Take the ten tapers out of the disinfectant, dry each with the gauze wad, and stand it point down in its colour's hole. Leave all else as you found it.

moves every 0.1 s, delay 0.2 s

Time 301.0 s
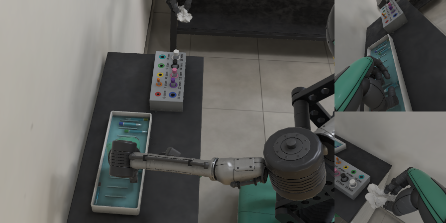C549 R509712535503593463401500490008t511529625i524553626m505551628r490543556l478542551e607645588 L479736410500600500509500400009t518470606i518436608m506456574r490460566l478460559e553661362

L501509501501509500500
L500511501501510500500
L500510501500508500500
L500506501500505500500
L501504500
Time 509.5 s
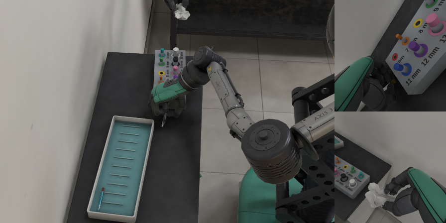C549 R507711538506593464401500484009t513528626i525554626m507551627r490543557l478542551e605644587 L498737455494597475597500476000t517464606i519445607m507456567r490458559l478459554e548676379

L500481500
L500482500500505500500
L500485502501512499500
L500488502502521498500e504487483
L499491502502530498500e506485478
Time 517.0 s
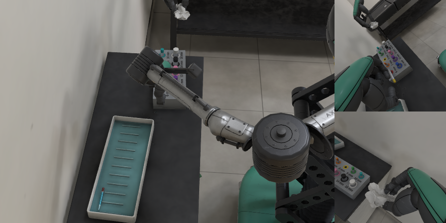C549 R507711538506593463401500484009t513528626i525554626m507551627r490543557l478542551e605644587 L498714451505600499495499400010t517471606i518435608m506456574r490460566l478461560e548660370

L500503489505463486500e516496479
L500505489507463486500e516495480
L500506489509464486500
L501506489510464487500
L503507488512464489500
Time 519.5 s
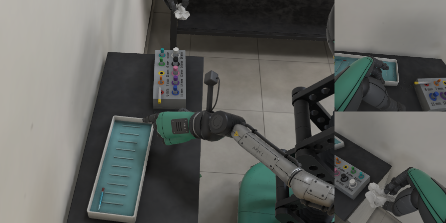C549 R507711538506593463401500484009t513528626i525554626m507551627r490543557l478542551e605644587 L500720439489571570599500515065t517507624i515398625m506456574r490460566l478461560e580667343

hold
L499500504500501500500t500492501i500503501
L498501510500503500500t500486502i500509502
L496501518500504500500t500483501i500511501
L494502524500506500500t500486500i500512500
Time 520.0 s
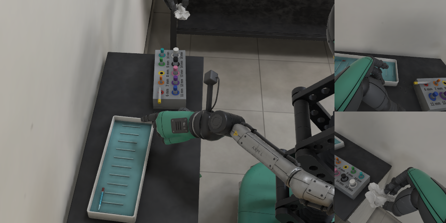C549 R507711538506593463401500484009t513528626i525554626m507551627r490543557l478542551e605644587 L500720439489571570599500515069t515510623i515395624m506456574r490460566l478461560e580667343

L493503528500507500500t500488500i500511500
L493504528500507500500t499487500i499512500
L493504525500505500500t500485500i500513500
L494505521500505500500t500488500i500511500
L496505517500504500500t500491500i500512500
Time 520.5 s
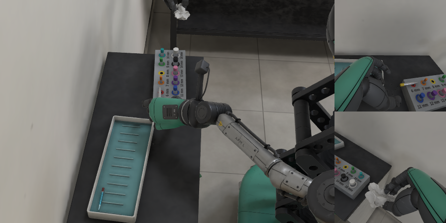C549 R507711538506593463401500484009t513528626i525554626m507551627r490543557l478542551e605644587 L497721453498571571600500503033t515485624i515417626m506456574r490460566l478461560e572672349

L497505514500503500500t500501500i500506500
L497503510500502500500t500498499i500506499m500500499r500500499l500500499
L498502507t500499500i500502500m500501500r500500501l501500500
L499501503500501500500t500499500m500500501
Lt500496499i500505499m500500499r500500499l500500499
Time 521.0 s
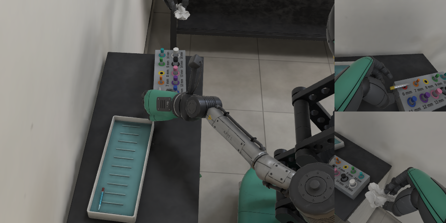C549 R507711538506593463401500484009t513528626i525554626m507551627r490543557l478542551e605644587 L495724460502571571600500497017t515476624i515430625m506456574r490460565l478461559e567676355

Lt500498500i500504500m500499500r499500500l499500500
Lt500497500i500503500r500500499l500500499
Lt500500501i500500501m500500501r500500501l500500501
Lt500498500i500503500l501500500
Lt500501500i500501500
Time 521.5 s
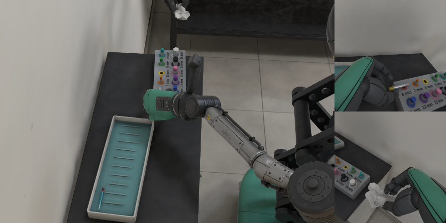C549 R507711538506593463401500484009t513528626i525554626m507551627r490543557l478542551e605644587 L495724461503571571600500497012t515472624i515433625m506456574r490460565l478461559e566676356

hold
hold
hold
L501503500
L501506500500499501500
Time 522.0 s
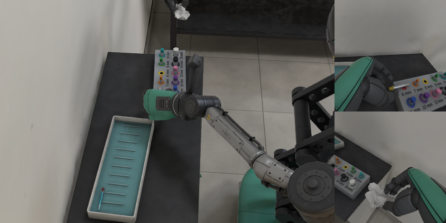C549 R507711538506593463401500484009t513528626i525554626m507551627r490543557l478542551e605644587 L495724461503571571600500497013t515473624i516434626m506457574r490460566l479461559e566676356

L501507500
L500507500500499500500
L500507500500499500500
L500506500
L500504500
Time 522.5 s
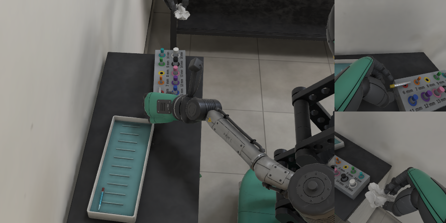C549 R507711538506593463401500484009t513528626i525554626m507551627r490543557l478542551e605644587 L495727461501571571600500498013t515473624i516434626m506457574r490460566l479461559e567678356

L500502500
hold
hold
Lt500498500i500503500
Lt500496500i500505500
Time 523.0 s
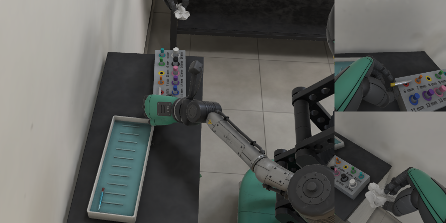C549 R507711538506593463401500484009t513528626i525554626m507551627r490543557l478542551e605644587 L495729461501571571600501498013t515473624i516434626m506457574r490460566l479461559e567679357

Lt500496500i500505500
L500500500t499496500i500506500
Lt500496500i501506500
Lt500496500i501506500
Lt500496500i501506500
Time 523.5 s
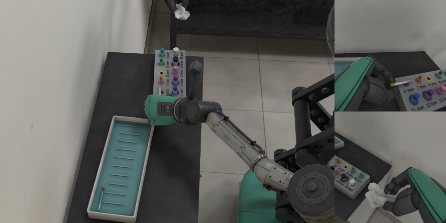C549 R507711538506593463401500484009t513528626i525554626m507551627r490543557l478542551e605644587 L495729461501571571600501498005t515468624i516441626m506457574r490460566l479461559e567679357

Lt500496500i500506499
Lt500499500i500504499
Lt501493498i501508497m500500498r500500498l500500499
Lt501487495i502512495m500500497r500500497l500500497
Lt502485494i503513494m500500497r500500497
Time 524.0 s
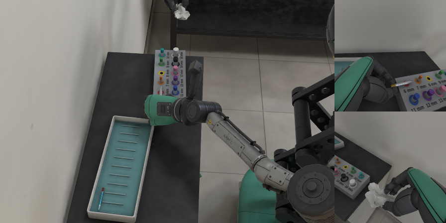C549 R507711538506593463401500484009t513528626i525554626m507551627r490543557l478542551e605644587 L495729461501571571600501498000t515466625i516446626m506457574r490460566l479461559e567679357

Lt502485495i503514495m500500497r500500497l501499497
Lt501490497i501510496m500500497r500500497
Lt501494499i499507498m500500497r500500497l501499498
Lm500500497r500500497l500500498
Lm500500497r500499498l500500498
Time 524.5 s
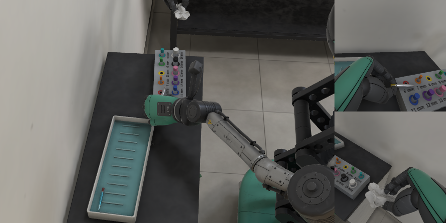C549 R507711538506593463401500484009t513528626i525554626m507551627r490543557l478542551e605644587 L495729461501571571600500498000t514464624i517447626m506456569r490460561l479460555e567679357

Lt502493498l500499498
hold
Lm500499499r499499499
hold
hold
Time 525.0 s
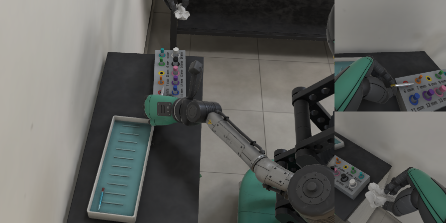C549 R507711538506593463401500484009t513528626i525554626m507551627r490543557l478542551e605644587 L495729461501571571600501498000t514465624i516446626m506456566r490459559l479459552e567679357

L500499500
L500497500
L500494500
L500490500e497492497
L501485501499501500500
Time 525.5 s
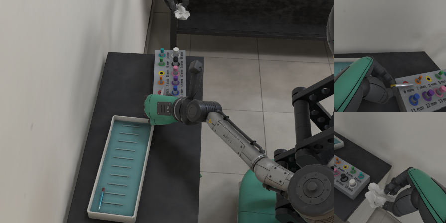C549 R507711538506593463401500484009t513528626i525554626m507551627r490543557l478542551e605644587 L495728461501571571600500498000t514465624i516446626m506455565r490459558l479459552e567679357

L501481502496503500500
L501480504488507501500
L502481507481511503500t502492498r500499500
L503481510474515505500
L504482511471517506500t503491497i502509496m500500499r500499499
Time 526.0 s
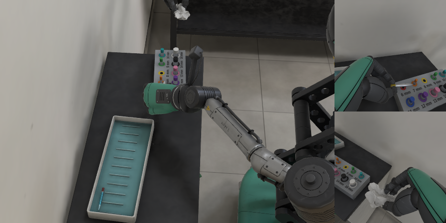C549 R507711538506593463401500484009t513528626i525554626m507551627r490543557l478542551e605644587 L496720461504578562600501492000t515465624i516446626m506455565r490459558l479459552e564673356

L505483511470518508500t503490497i502511496r500499498l500500499
L506484511470518511500t503488496i502512495m500500498
L506486511471518513500t502490497i502510497e478481525
L507488511472518515500t501493498i501506498
L507491510473518517500m500500501
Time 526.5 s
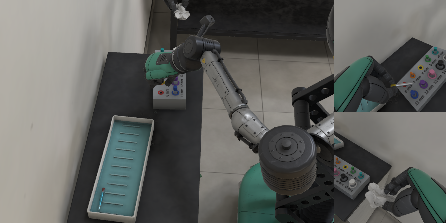C549 R507711538506593463401500484009t513528626i525554626m507551627r490543557l478542551e605644587 L498713465501599514592504461000t516465624i516447626m506455564r490457557l478459551e552664366

L508494510475518519500r500500501l500500501
L508495509477518520500
L508496509478518522500e491490517
L508497510481518522500
L507498512485520521500
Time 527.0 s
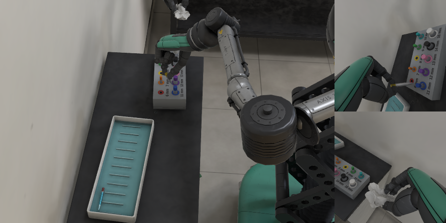C549 R507711538506593463401500484009t513528626i525554626m507551627r490543557l478542551e605644587 L500709468467591474573507432000t515465624i517446626m506455564r490457557l478459552e544658377

L505499519491525516500
L502501526495530510500e501495495
L500502531498534505500i501508497m500500501e501491494
L499502532500534501500t501491498i501510497m501500500e501491495
L499505527501527499500t502490497i502511496m500500499r500500499l501500499e500494499
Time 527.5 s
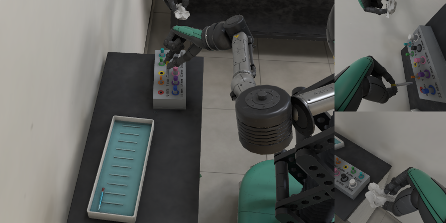C549 R507711538506593463401500484009t513528626i525554626m507551627r490543557l478542551e605644587 L501707478431571482534508406000t515465624i517446626m506455564r490457558l478459552e542655381

L499508519502519499500t502488496i502512495e499497502
L500513510502511499500t502487496i502513495
L499514503t502488496i502511496m500500499r500499499
L499511500t501493498i501507498
L500508500i501507498
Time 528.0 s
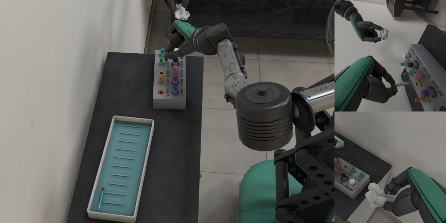C549 R507711538506593463401500484009t513528626i525554626m507551627r490543557l478542551e605644587 L501712489430571508498509400000t515464624i516447626m506455564r490458557l479459551e542652381

Lm500500501r500501501l500500501
Lt501494498m500500502
hold
hold
L499500499500500501500
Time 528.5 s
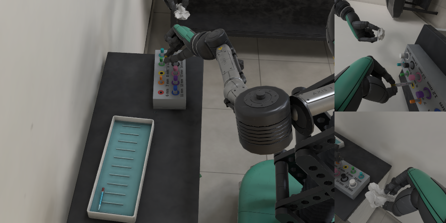C549 R507711538506593463401500484009t513528626i525554626m507551627r490543557l478542551e605644587 L501715490430571508498509400000t515465624i516446626m506455564r490458557l478459552e542655381

L498501498501500502500
L496501498501499502500
L496501498501499502500
L496501500501500502500
L496502501501500501500
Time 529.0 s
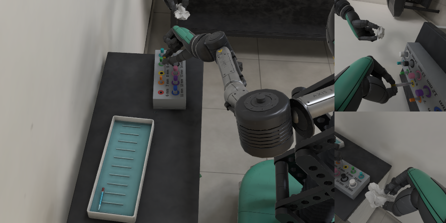C549 R507711538506593463401500484009t513528626i525554626m507551627r490543557l478542551e605644587 L499715489428569508498510401000t515465624i516447626m506455565r490458557l478459552e542656380

L495502502
L496502502
L496502502
L498503501
L499504500
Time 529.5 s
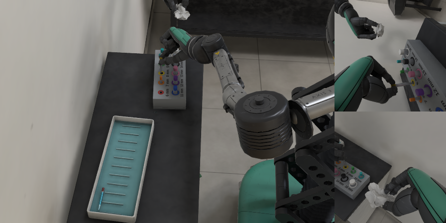C549 R507711538506593463401500484009t513528626i525554626m507551627r490543557l478542551e605644587 L497716490427568509498511401000t515465624i516447626m506455565r490458557l478459552e542658381

L500504500
L501504500
L501505499
L501506499
L501506499
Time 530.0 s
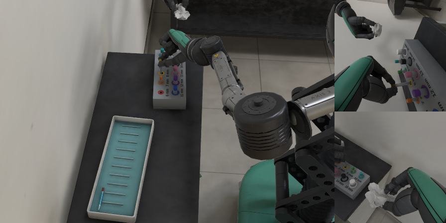C549 R507711538506593463401500484009t513528626i525554626m507551627r490543557l478542551e605644587 L497719490427568509498511401000t515465624i516447626m506455565r490458557l478459552e542660382

L501506500
L500506500
L500505500
L500505500
L500506500
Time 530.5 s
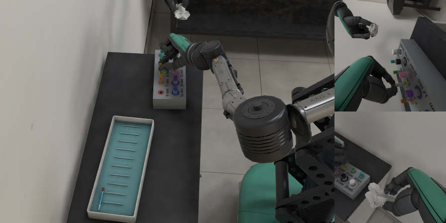C549 R507711538506593463401500484009t513528626i525554626m507551627r490543557l478542551e605644587 L497722490427568509498511401000t515465624i516447626m506455565r490458557l478459552e543662382

L500506500
L500506500
L500504500
hold
hold
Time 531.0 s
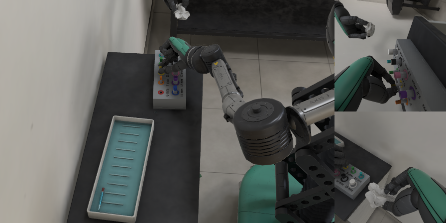C549 R507711538506593463401500484009t513528626i525554626m507551627r490543557l478542551e605644587 L497725490427568509498511401000t516465624i516447626m506455565r490458557l478459552e543664382

L500501499t500496499i501504499
Lt500499500i500501500
Lt500501500i500499500
Lt500502500i500499500
Lt500503500i500498500
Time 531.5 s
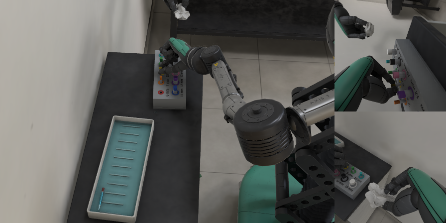C549 R507711538506593463401500484009t513528626i525554626m507551627r490543557l478542551e605644587 L497725490427568509498511401000t515465624i516445626m506455565r490458557l478459552e543665382

Lt500503500i499495500
Lt500505500i498488499m500501503r500500502l500501502
Lt500503500i498486498m500501505r500500504l501502503
Lt500500499i499491498m500501507r500501503l501502503
Lt500498500i500498500l501502503
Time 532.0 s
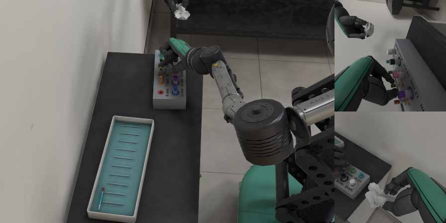C549 R507711538506593463401500484009t513528626i525554626m507551627r490543557l478542551e605644587 L497725489427568509498511401007t515470624i515440627m506456567r490458559l478459553e543665382

L501497501i500503501r500500502l500501503
L501491500m500500502r500500502l500500502
L501485500l500500502
L502479500r500500502e497483498
L504476500
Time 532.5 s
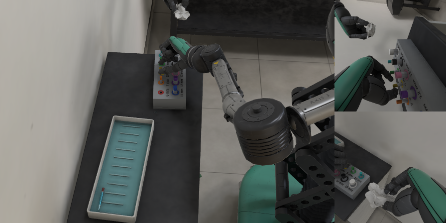C549 R507711538506593463401500484009t513528626i525554626m507551627r490543557l478542551e605644587 L497723489427568509498511401007t515469624i515437626m507457573r490459563l479462557e543664382

L506476499r500500502l500499501
L505481499
Lr500501501
L501497500
Lr500501501
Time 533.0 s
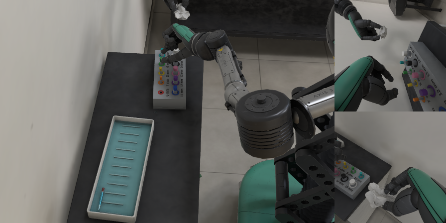C549 R507711538506593463401500484009t513528626i525554626m507551627r490543557l478542551e605644587 L499713489427568509498511401007t515469624i515437626m507457574r490459565l479461559e542656380

hold
L498500497500498499500t500504500i500496500
L495500491500494496500t500510500i500490500
L491500482500488491500t500512500i500488500
L485500470500480485500
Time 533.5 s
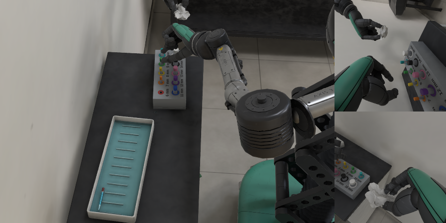C549 R507711538506593463401500484009t513528626i525554626m507551627r490543557l478542551e605644587 L499713488428569508500511401010t515471624i515435626m507457574r490460566l479461559e542656380

L480501460501474481500e503487490
L477502455503471479500e505489487
L477502452505471479500m500500501e507492485
L477501451507472481500e509495482
L476500450508475484500e512497478
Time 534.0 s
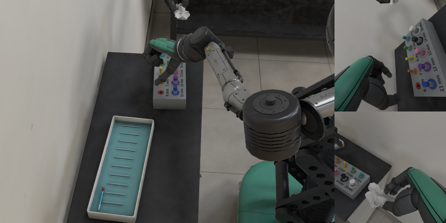C549 R507711538506593463401500484009t513528626i525554626m507551627r490543557l478542551e605644587 L491714469453587485542507410026t515482624i515425626m507457574r490460566l479461559e544652375

L476500449508478487500e513498478
L477499449508480489500
L478499449509481490500
L478500449509482490500
L477500449509483492500
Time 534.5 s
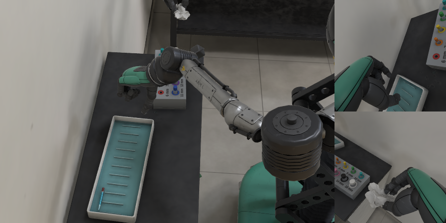C549 R507711538506593463401500484009t513528626i525554626m507551627r490543557l478542551e605644587 L480715444484598486576503436026t515482624i515424626m507457575r490460566l479461559e550650365

L478503450507486494500e511499487
L479506450504492496500
L480510452501499499500
L481516453497506502500
L482519456494510504500
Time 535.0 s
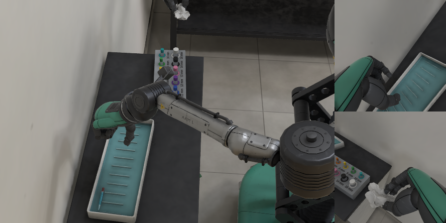C549 R507711538506593463401500484009t513528626i525554626m507551627r490543557l478542551e605644587 L469717418498600496589500455026t515482624i515424626m507457575r490460566l479461559e556651357

L483520457493511505500
L486517464493510504500
L490511473495508503500
L494506485497505502500
L498503493
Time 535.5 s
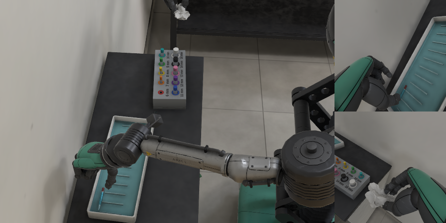C549 R507711538506593463401500484009t513528626i525554626m507551627r490543557l478542551e605644587 L460726397491599488581500441026t515482624i515424626m507457575r490460566l479461559e558655356

hold
L500499500500500501500
hold
hold
L500504500e499498501
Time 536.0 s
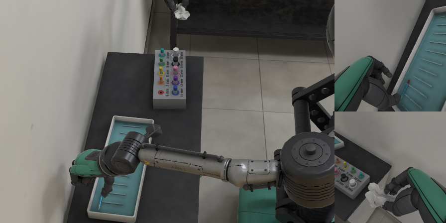C549 R507711538506593463401500484009t513528626i525554626m507551627r490543557l478542551e605644587 L459727394489598486579500439026t515482624i515424626m507457575r490460566l479461559e558656356

L500509499
L500513498
L501515498
L501512498
L502509499
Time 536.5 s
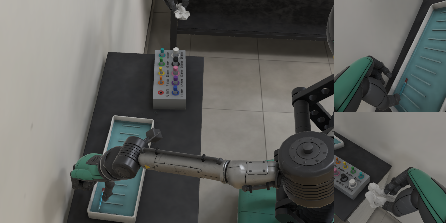C549 R507711538506593463401500484009t513528626i525554626m507551627r490543557l478542551e605644587 L459731393489598486579500439026t515482624i515424626m507457575r490460566l479461559e558657356

L503505499
L504501500
L504499499
L504499499
L505500499
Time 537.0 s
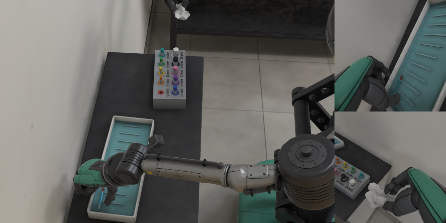C549 R507711538506593463401500484009t513528626i525554626m507551627r490543557l478542551e605644587 L460734393489598487579500439026t515482624i515424626m507457575r490460566l479461559e558658356

L505500499
L505500499
L504500500i500502499
L503499500
L502498501i500503499
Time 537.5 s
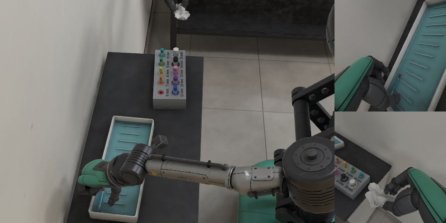C549 R507711538506593463401500484009t513528626i525554626m507551627r490543557l478542551e605644587 L462734392489598487579501439027t515482624i515423626m507457575r490460566l479461559e560658355

L501496502501501501500
L500494504502500503500i501503500
L500493506505500508500
L500492508508500512500
L501493508509500512500i500499500
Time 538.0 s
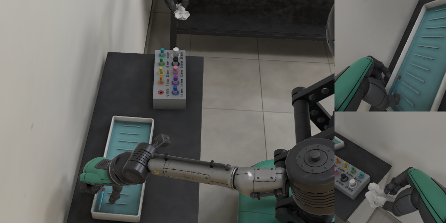C549 R507711538506593463401500484009t513528626i525554626m507551627r490543557l478542551e605644587 L463733394486598488579504439026t515482624i515425625m507457575r490460566l479461559e561658354

L502494507508500510500
L501496504
hold
hold
hold
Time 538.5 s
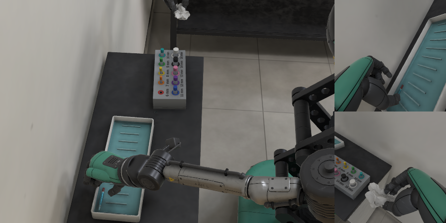C549 R507711538506593463401500484009t513528626i525554626m507551627r490543557l478542551e605644587 L462730397471596500577523440026t515482624i515425625m507457575r490460566l479461559e566658349

L500498499
L500496499
L500495500
L501495500
hold
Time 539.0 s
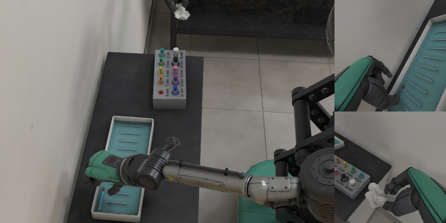C549 R507711538506593463401500484009t513528626i525554626m507551627r490543557l478542551e605644587 L462729397471596500577523440026t515482624i515425625m507457575r490460566l479461559e566658349

L500498500
hold
hold
hold
Lt500503500i500495501
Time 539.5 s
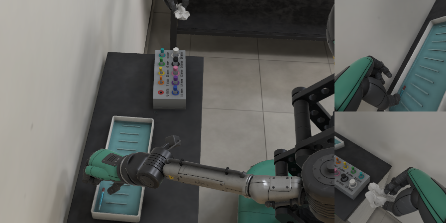C549 R507711538506593463401500484009t513528626i525554626m507551627r490543557l478542551e605644587 L462728397471596500577523440026t515482624i515425625m507457575r490460566l479461559e566658349

Lt500512502i499485502
Lt500523500i500476500
Lt500525498i500476497
Lt500518497
hold
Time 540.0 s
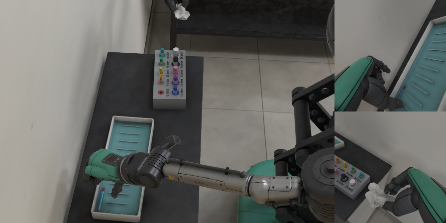C549 R507711538506593463401500484009t513528626i525554626m507551627r490543557l478542551e605644587 L462728397471596500577523440053t515499626i515405626m507457575r490460566l479461559e566658349

hold
hold
Lt500497501i500502501
Lt500490501i500512502
Lt500485501i500517498
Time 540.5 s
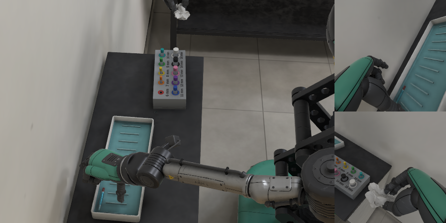C549 R507711538506593463401500484009t513528626i525554626m507551627r490543557l478542551e605644587 L462728397471596500577523440071t515512623i515395624m507457575r490460566l479461559e566658349

Lt500487499i500514497
Lt500490494i500510489
Lt500490488i501511485
Lt501490484i501511487
Lt501491488i501503493
